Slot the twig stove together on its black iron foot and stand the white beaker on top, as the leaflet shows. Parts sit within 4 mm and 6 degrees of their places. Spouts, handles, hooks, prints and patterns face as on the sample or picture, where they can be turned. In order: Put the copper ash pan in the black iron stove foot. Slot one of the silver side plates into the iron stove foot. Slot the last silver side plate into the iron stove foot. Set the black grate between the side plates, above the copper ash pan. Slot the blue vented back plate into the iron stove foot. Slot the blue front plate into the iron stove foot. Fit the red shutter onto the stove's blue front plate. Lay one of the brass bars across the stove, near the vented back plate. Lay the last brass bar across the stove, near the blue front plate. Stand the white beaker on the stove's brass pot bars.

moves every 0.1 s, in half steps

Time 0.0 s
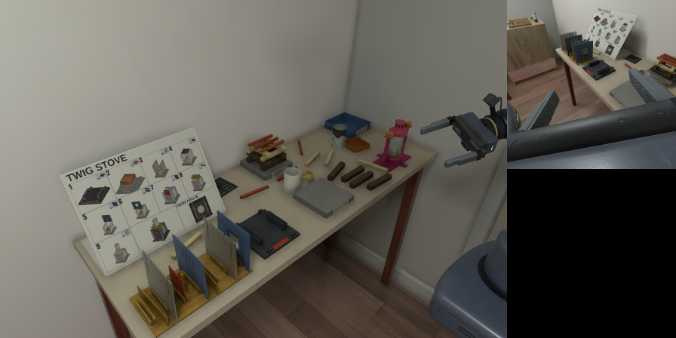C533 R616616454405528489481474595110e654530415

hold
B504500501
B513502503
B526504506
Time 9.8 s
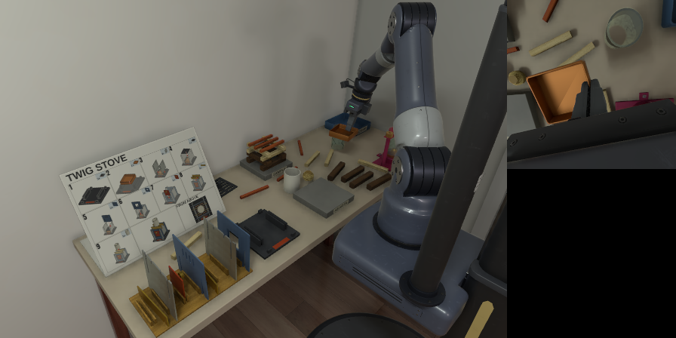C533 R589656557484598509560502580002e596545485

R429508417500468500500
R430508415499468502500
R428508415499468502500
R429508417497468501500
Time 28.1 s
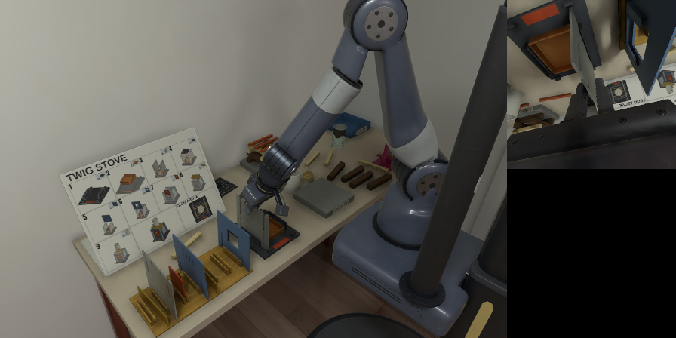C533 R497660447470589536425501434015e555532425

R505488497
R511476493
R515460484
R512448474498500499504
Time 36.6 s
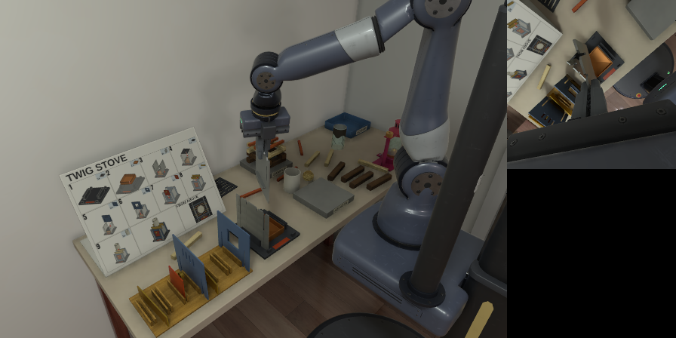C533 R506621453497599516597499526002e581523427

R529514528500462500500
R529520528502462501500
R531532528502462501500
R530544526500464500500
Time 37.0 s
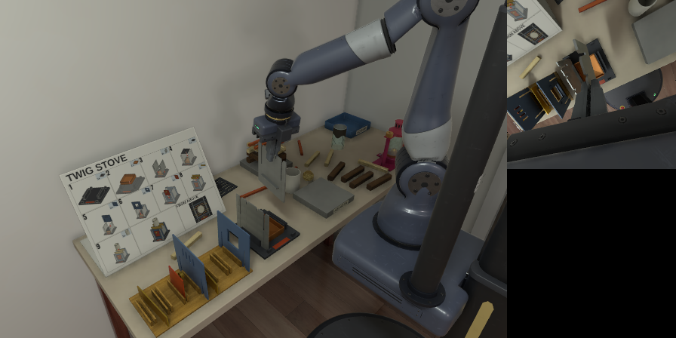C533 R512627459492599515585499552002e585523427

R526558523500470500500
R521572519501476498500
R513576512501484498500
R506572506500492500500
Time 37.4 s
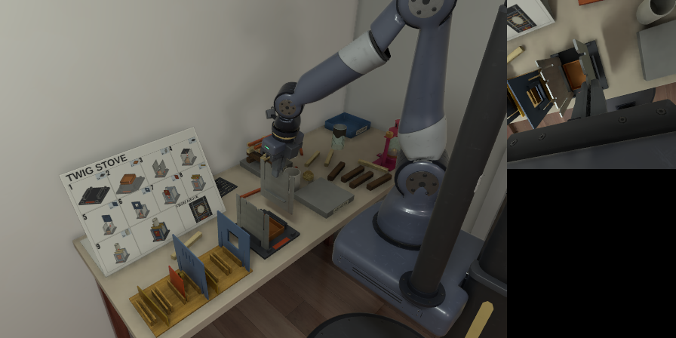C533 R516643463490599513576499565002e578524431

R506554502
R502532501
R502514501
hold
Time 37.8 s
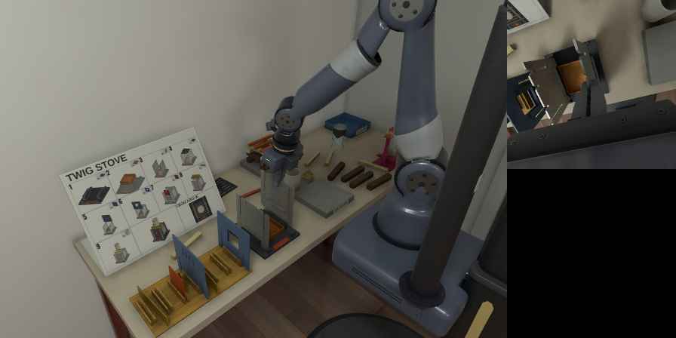C533 R516650463490599513575499566002e572526434

hold
hold
R503506499
R503514499502498501500
R503516499
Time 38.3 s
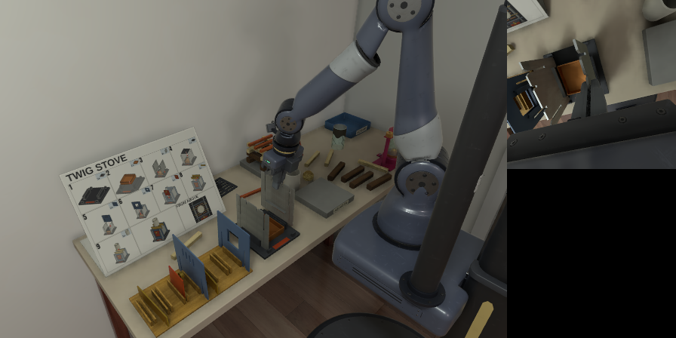C533 R516651463490599513575499566002e570526434

R503516499
R502516501
R502516501
R502516501
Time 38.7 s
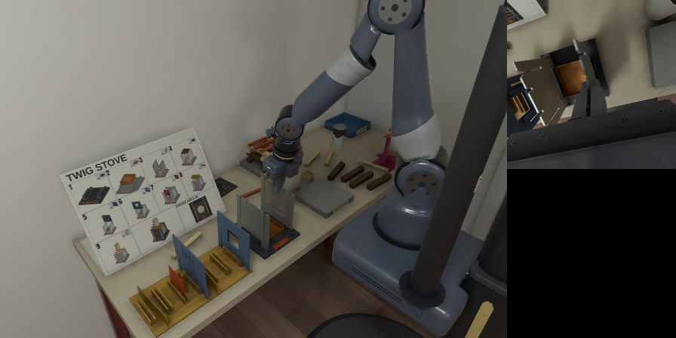C533 R516656462490599514575499566002e567528436

R502516501
R502514501
R502512501
R502506501
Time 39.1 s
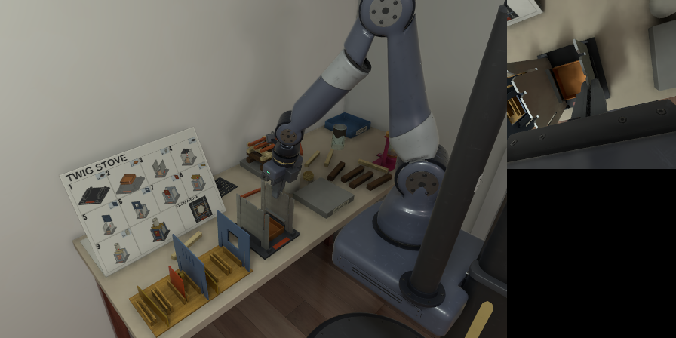C533 R516660462490599514575499566002e564529437

hold
hold
hold
R502500501499500502513
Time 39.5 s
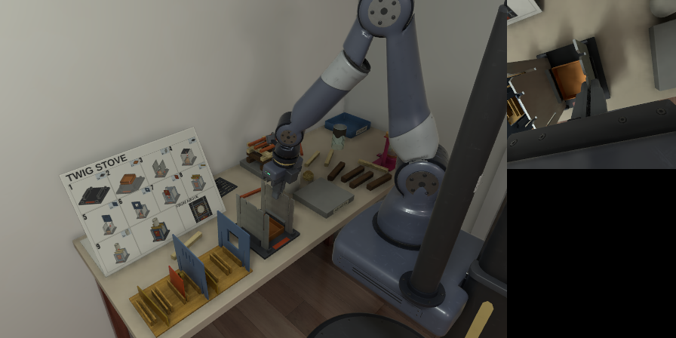C533 R516660462490599514575499566002e563529437

hold
R502500501500500500500
hold
R502494501
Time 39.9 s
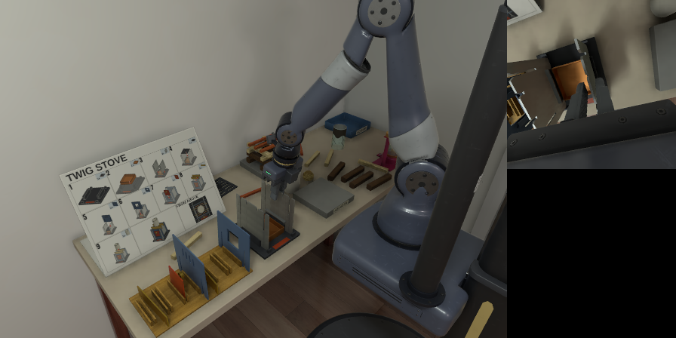C533 R516660462489599513575499566015e563529437

R503482499
R504464495
R506446494500502500500
R498444506498510499516
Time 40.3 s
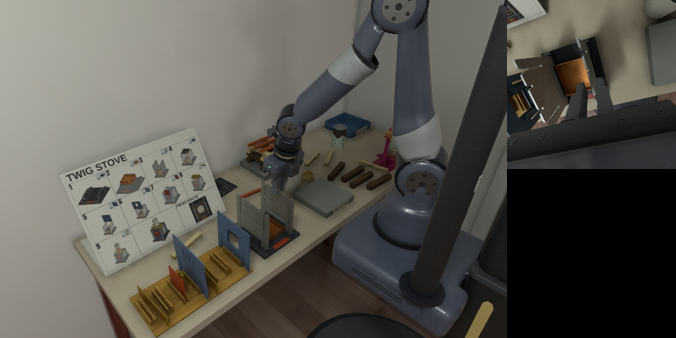C533 R517654462489599513575499566015e570526434

R480458525496522499500
R467480540497532497500
R463496545497536497500
R461502546496536499500
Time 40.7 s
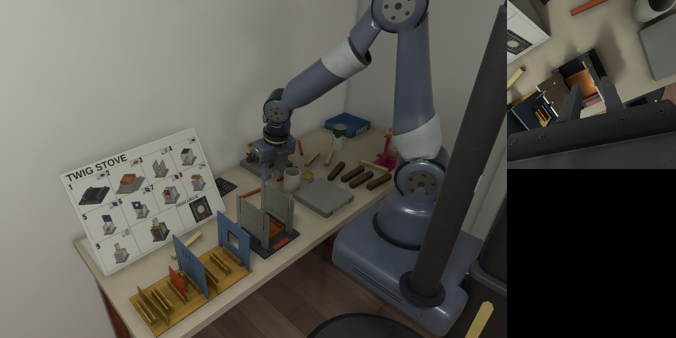C533 R511647469494599513588499548031e568527436

R461504546496536499500
R461504546496536499500
R461504546496536499500
R461504546496536499500
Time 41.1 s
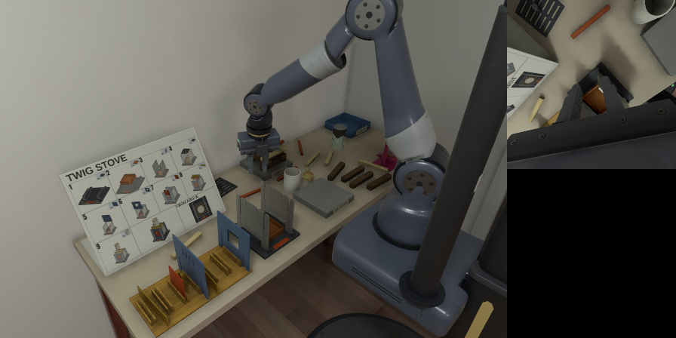C533 R502648479499599511598499522031e559532443

R461504546496538499500
R461504546496538501500
R458504548496536501500
R459502546496536501500
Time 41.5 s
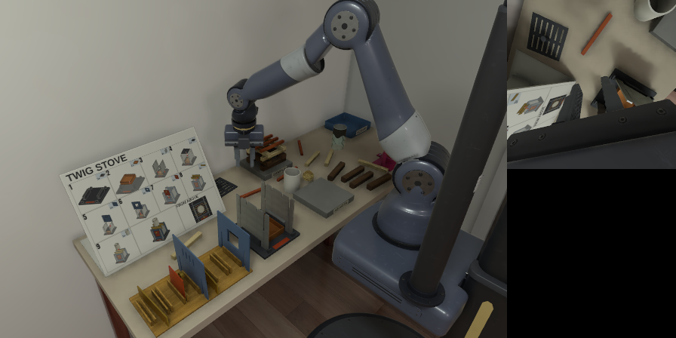C533 R494649488501600508600499497031e550539450

R461504546497536501500
R461504546497536501500
R459504544495536503500
R459504546495536503500
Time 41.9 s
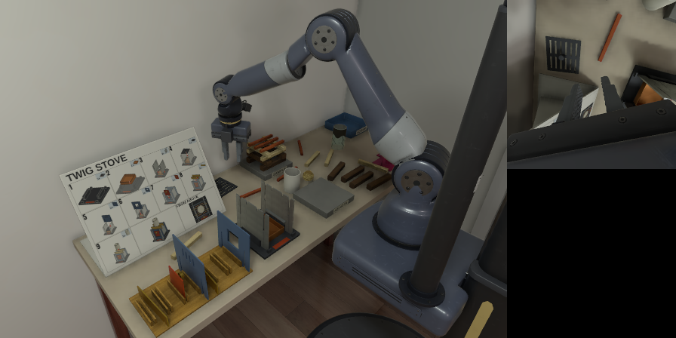C533 R484650499503600505595499470031e543547457

R461504546497536503500
R459508544497536503500
R460512542497536503500
R466532536497530501500
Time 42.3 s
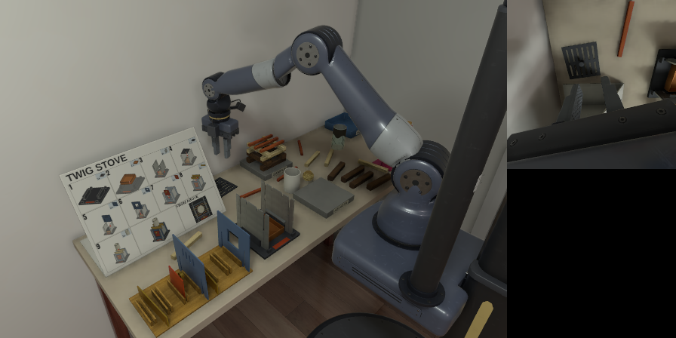C533 R474653510502600501581499442031e536558464

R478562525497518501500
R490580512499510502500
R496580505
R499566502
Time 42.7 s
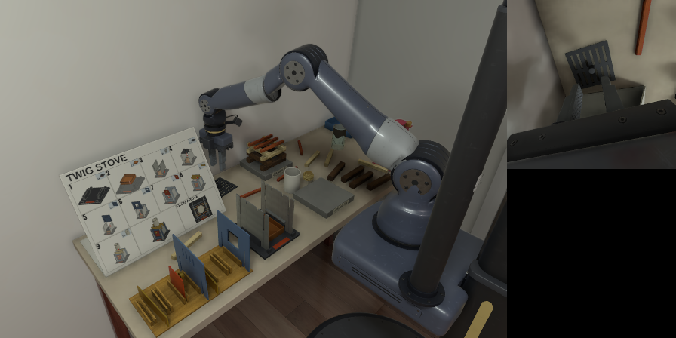C533 R471669513502600500575498434031e530569469

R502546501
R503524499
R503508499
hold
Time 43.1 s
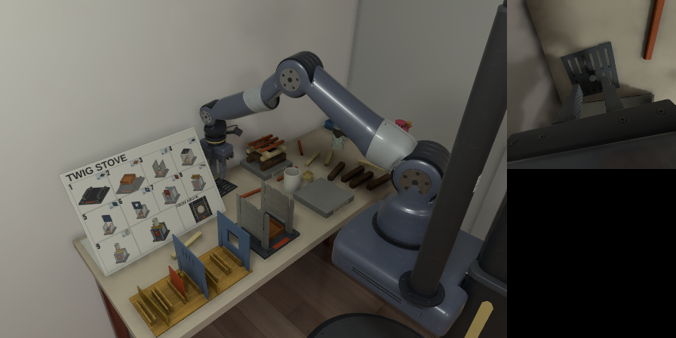C533 R470676513501600500575499434031e529572470

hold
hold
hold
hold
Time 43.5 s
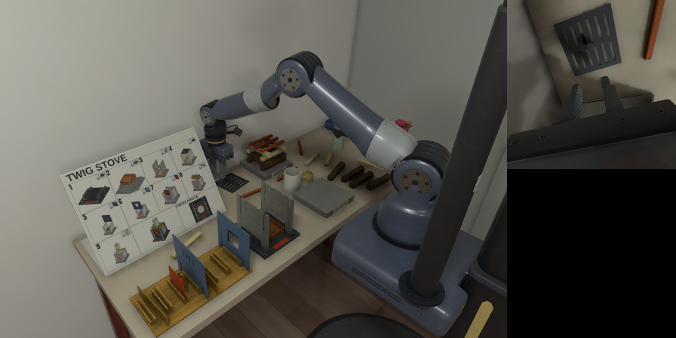C533 R470676513501600500575499434031e529572470

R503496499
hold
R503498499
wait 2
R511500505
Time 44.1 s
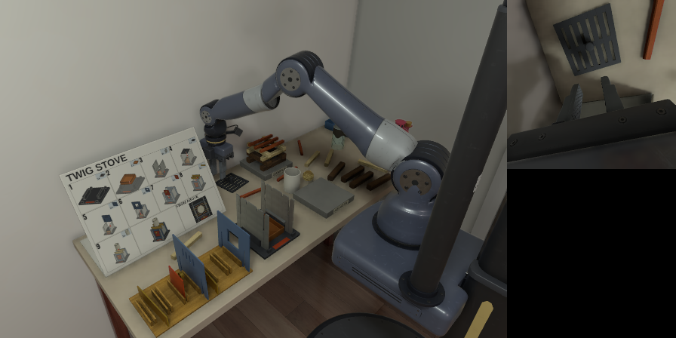C533 R471676513501600500575499434031e529572470

R522500515
R538502526
R547504531
R540502527500498500500
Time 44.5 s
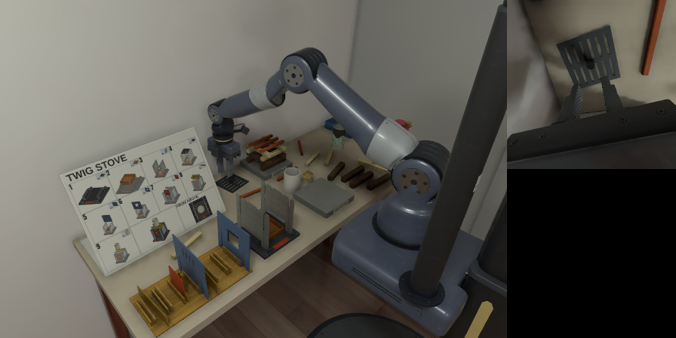C533 R477677518501600500575499434031e532570473

R528500519
R514500509
hold
hold
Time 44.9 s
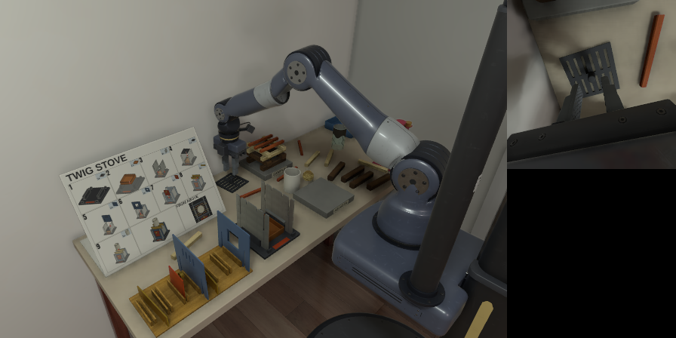C533 R481677521501600500576499435031e534570475

R503508499
R503520499
R503530499
R502532501
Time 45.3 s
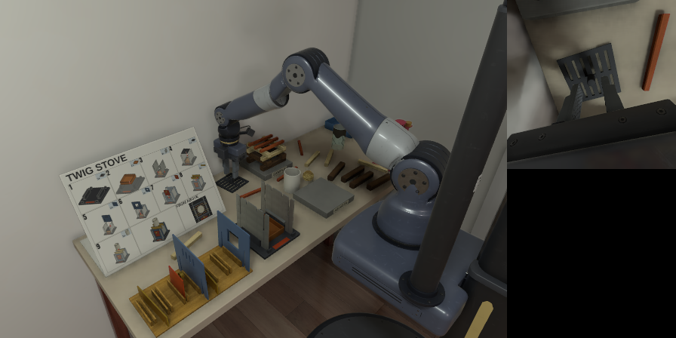C533 R481680521501600500576499435031e533572475

R502528501
R502522501
R503512499
hold
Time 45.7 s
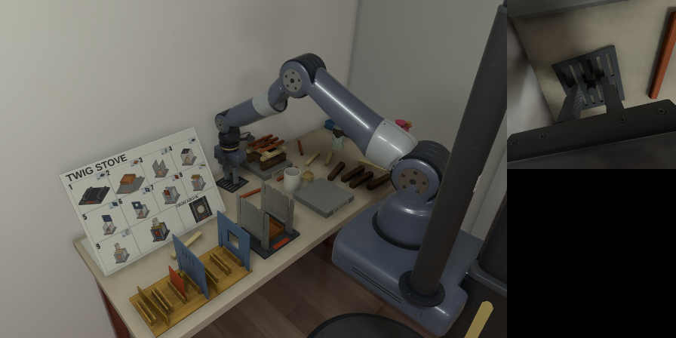C533 R481686521501600500576499435031e532575476

hold
R502498501499500502468
R502498501
hold
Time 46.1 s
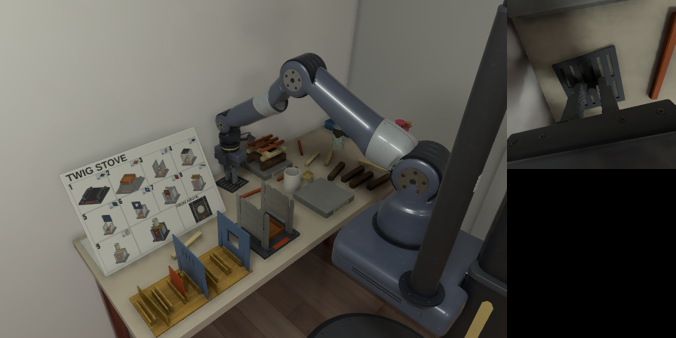C533 R481686521501600499576499435023e532575477

hold
hold
hold
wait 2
R503484499
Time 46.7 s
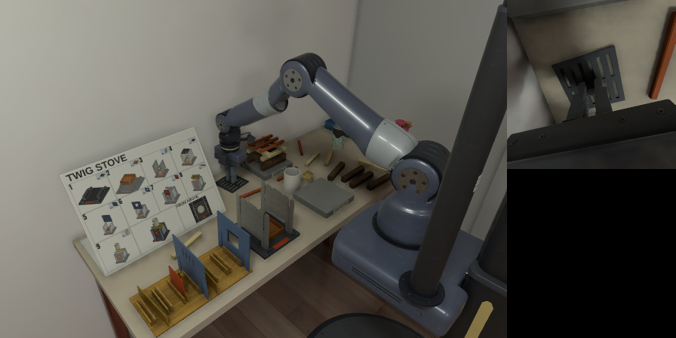C533 R481686521501600499576499435012e532575477

R503468497
R504442493
R510420486
R522412469500502500500
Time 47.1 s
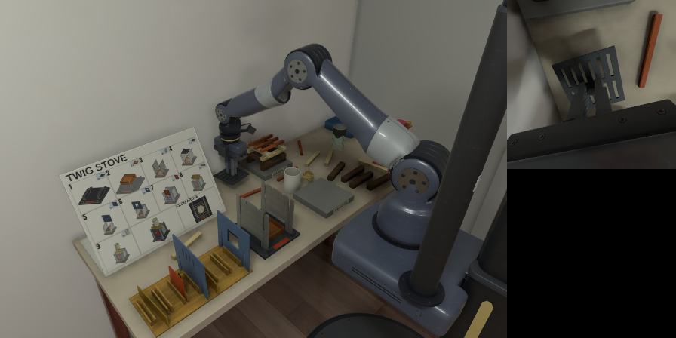C533 R482675519501600500576499435012e535567474

R530414451500504500500
R538424437500504500500
R544434426500504500500
R544444419501506498500
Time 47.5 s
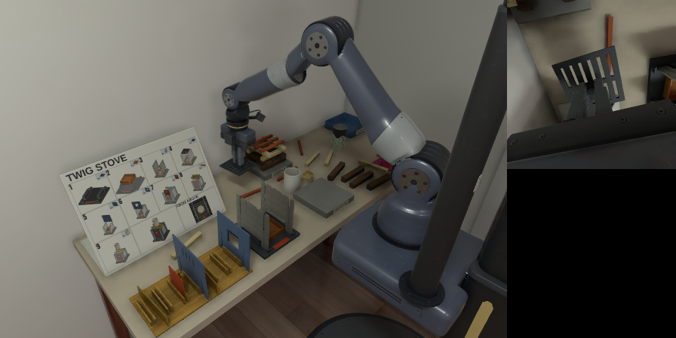C533 R489658506500600500574500433012e544549463

R542448417499506497500
R542454411498506499500
R543460409498506499500
R540464404500506500500
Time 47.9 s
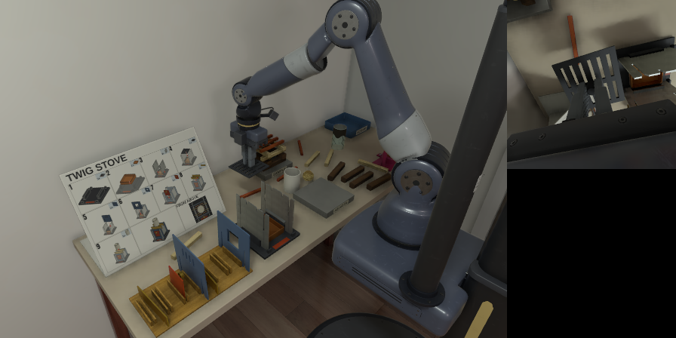C533 R497649489501600500571500430012e554537450

R536470402500506500500
R533478401498506499500
R531484401
R528498410498504499500
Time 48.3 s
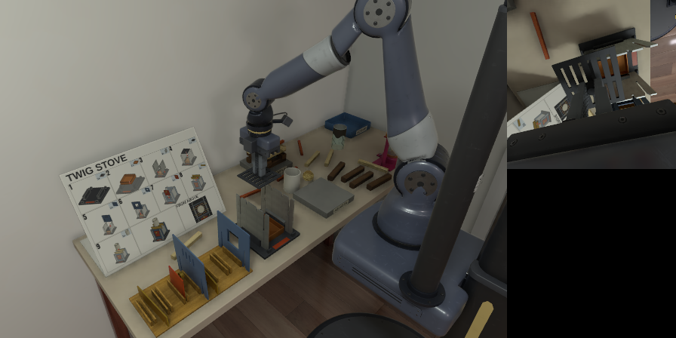C533 R505643465501600500568500427012e564529438

R524512424
R515522452498502499500
R506524481
R501516496
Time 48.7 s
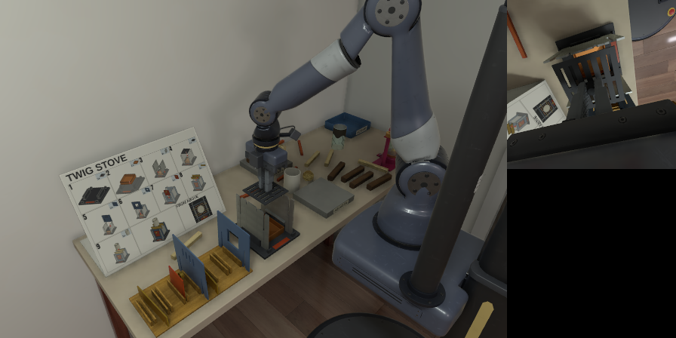C533 R508647454501600500567499425012e564528434

hold
hold
hold
R501506503500502500500
R501516503
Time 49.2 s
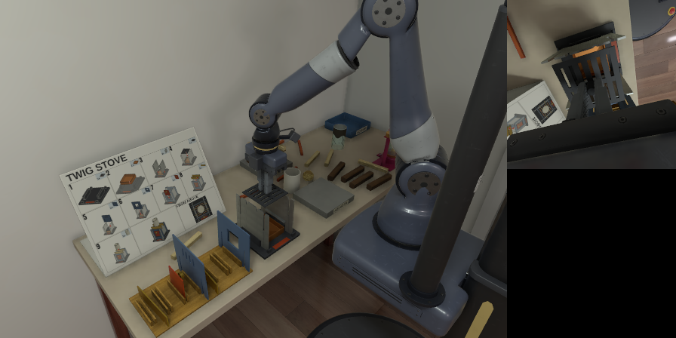C533 R507648454501600500566499425012e563529434

R501520503501502503500
R501518503
R502522501500500500500
R502530501
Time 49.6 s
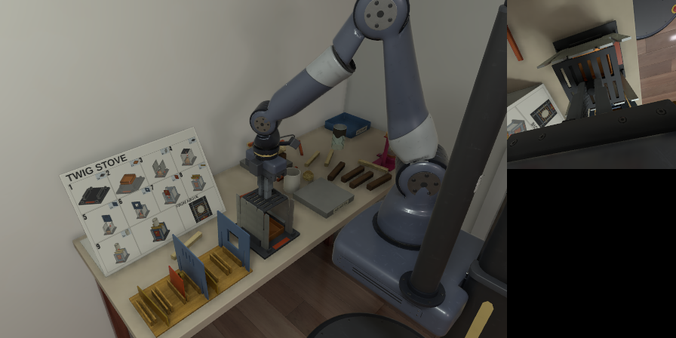C533 R507653454500600500565500424012e560530436

R502540501
R502548501
R502550501
R503550499
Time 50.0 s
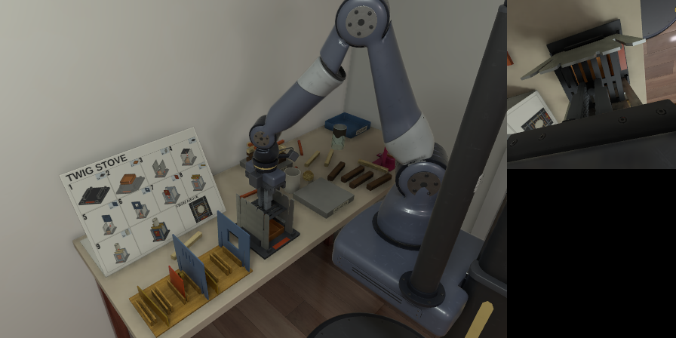C533 R507664454501600500566499425012e552535438

R503546499
R502540501
R502528501
R502518501
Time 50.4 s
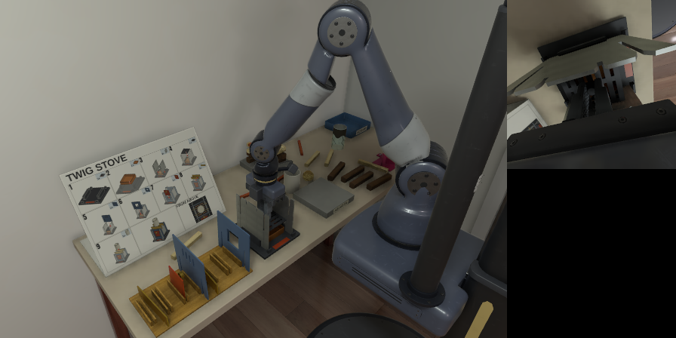C533 R507673454501600500566499425012e545539440

R502508501
hold
hold
R502500501500500500514
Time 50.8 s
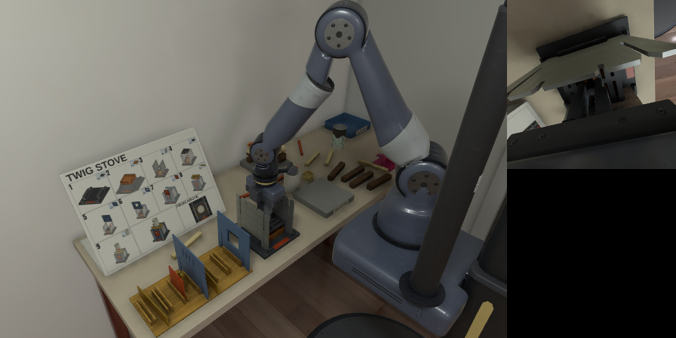C533 R507674454501600500566499425012e544540441

hold
hold
hold
R502492501
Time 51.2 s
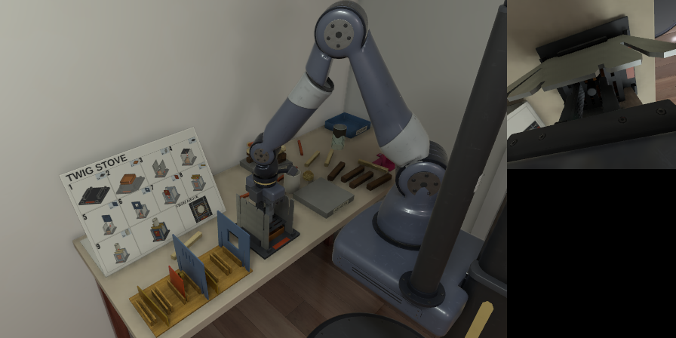C533 R507674454501600500566499425026e544540441

R502480501
R503458499
R503432499
R503414499
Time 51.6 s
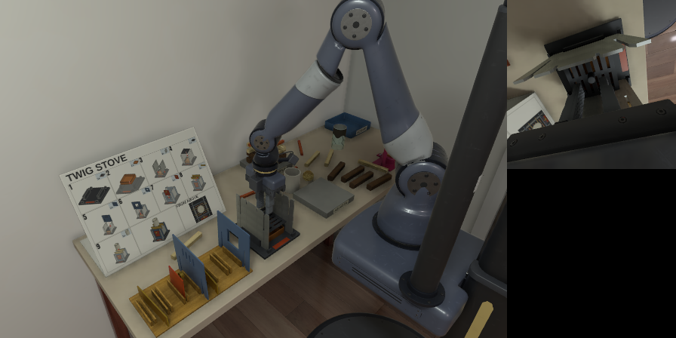C533 R507663454501600500566500425026e551535438

R501408498500498500500
R493418489501490498494
R480442475503476497500
R472466462504466495500
